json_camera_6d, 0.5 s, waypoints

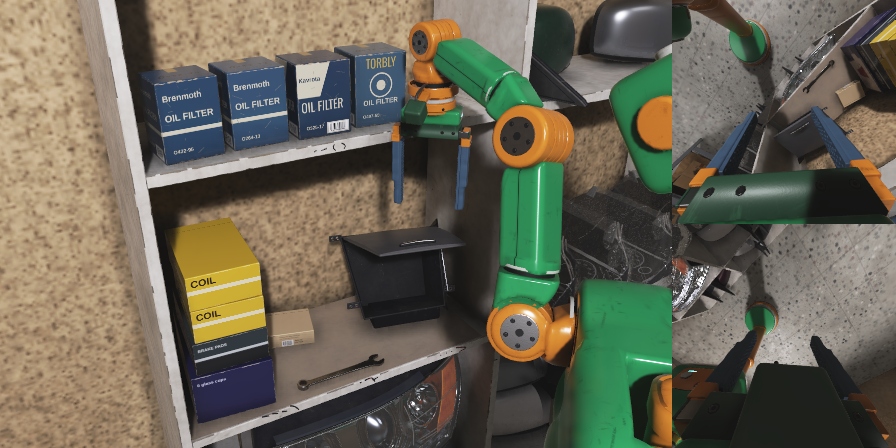R 717 -6 820, 3 90 44, 95 11 -30, 80. L 138 -40 929, 3 90 44, -95 -11 30, 80. Camera 743, -3 -90 -44
{"right": {"position": [0.717, -0.006, 0.820], "rotation": [0.315, -0.424, 0.849, 0.949, 0.111, -0.296], "gripper": 0.080}, "left": {"position": [0.138, -0.040, 0.929], "rotation": [-0.315, 0.423, -0.850, -0.949, -0.113, 0.295], "gripper": 0.080}}

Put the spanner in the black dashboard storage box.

{"right": {"position": [0.716, -0.006, 0.820], "rotation": [0.315, -0.424, 0.849, 0.949, 0.111, -0.296], "gripper": 0.080}, "left": {"position": [0.130, 0.000, 0.941], "rotation": [-0.399, 0.420, -0.815, -0.916, -0.152, 0.370], "gripper": 0.036}}
